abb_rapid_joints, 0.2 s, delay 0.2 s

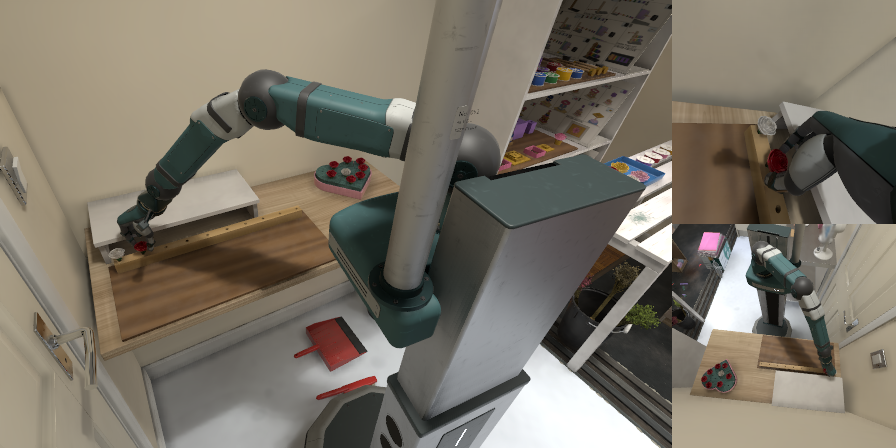R joints -48 77 60 6 0, 528 551 69, 0 0 -100, 66 75 0, 20, tips 15 23 125, 15 71 125, 6 44 73. Torso joints 833. Base. Camera -331 417 734, 70 -36 -61, -41 -91 6
MoveAbsJ [-48.5,76.5,60.0,6.5,-0.2], vmax, fine, tool0;
g_MoveTo 19.9;
Set_thumb [14.9,22.6,124.6];
Set_index [15.4,71.3,125.3];
Set_middle [6.2,43.5,73.4];
Set_torso [832.9];
Set_base [0.0,0.0,0.0];

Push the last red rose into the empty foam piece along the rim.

MoveAbsJ [-48.5,71.6,63.7,7.7,-0.2], vmax, fine, tool0;
g_MoveTo 3.5;
Set_thumb [14.9,28.0,123.7];
Set_index [15.2,66.7,124.4];
Set_middle [6.3,43.5,69.7];
